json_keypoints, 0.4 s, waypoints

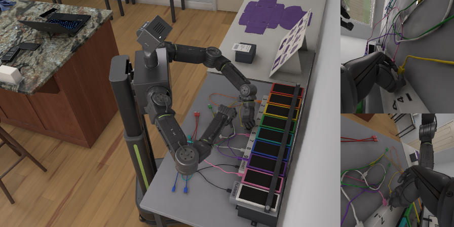R 407 -176 140, 34 0 -94, 0 100 0, 16, tips 14 19 91, 14 59 91, 5 37 62, -8 34 55, -18 33 50. L 525 -128 24, 39 -28 -88, 60 80 1, 4, tips 20 -27 92, 15 -50 92, 5 -37 53, -9 -37 47, -19 -36 43. Base. Camera 199 -1282 1370, -5 70 -71, 99 -4 -11
{"right": {"points": [366.3, -176.1, 252.9, 407.0, -193.5, 140.0, 406.8, -157.5, 140.1], "thumb": [14.0, 19.4, 90.8], "index": [14.1, 59.2, 91.4], "middle": [5.2, 36.9, 62.0], "ring": [-8.2, 34.0, 55.1], "little": [-17.9, 33.1, 50.4]}, "left": {"points": [478.2, -93.8, 129.5, 531.9, -118.0, 24.3, 517.5, -137.3, 24.1], "thumb": [19.6, -27.3, 91.6], "index": [15.0, -50.5, 91.7], "middle": [5.3, -37.5, 52.5], "ring": [-8.7, -36.7, 47.1], "little": [-18.9, -35.7, 42.7]}, "base": [0.0, 0.0, 0.000]}

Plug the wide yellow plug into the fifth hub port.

{"right": {"points": [366.4, -176.0, 252.9, 407.2, -193.5, 139.9, 407.0, -157.4, 140.0], "thumb": [13.9, 18.9, 90.7], "index": [13.8, 59.1, 91.3], "middle": [5.2, 36.9, 61.4], "ring": [-8.3, 34.2, 55.0], "little": [-17.8, 33.2, 50.5]}, "left": {"points": [484.0, -95.9, 132.6, 533.3, -121.1, 25.7, 521.3, -137.0, 25.7], "thumb": [20.5, -53.1, 72.3], "index": [21.0, -27.4, 72.8], "middle": [5.3, -37.5, 52.6], "ring": [-8.9, -36.9, 46.7], "little": [-18.6, -35.6, 42.8]}}
